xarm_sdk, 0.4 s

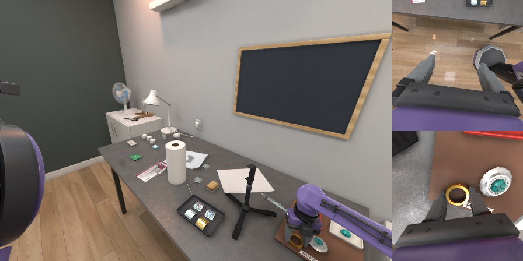R 603 -268 28, 0 0 -100, -8 -100 0, 49. L 350 466 436, 32 -21 -92, -62 -78 -3, 94. Base. Camera 141 19 629, 91 19 -37, 21 -98 0
right.set_servo_cartesian([603.4, -267.5, 27.5, -180.0, -0.1, -4.4])
right.set_gripper_position(446)
left.set_servo_cartesian([349.7, 465.9, 435.8, -177.9, -22.4, -39.2])
left.set_gripper_position(850)
base.move(0.0, 0.0, 0.0)

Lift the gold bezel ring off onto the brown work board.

right.set_servo_cartesian([603.5, -267.2, 27.4, -180.0, -0.1, -4.3])
right.set_gripper_position(582)
left.set_servo_cartesian([349.7, 465.9, 435.7, -177.9, -22.4, -39.2])
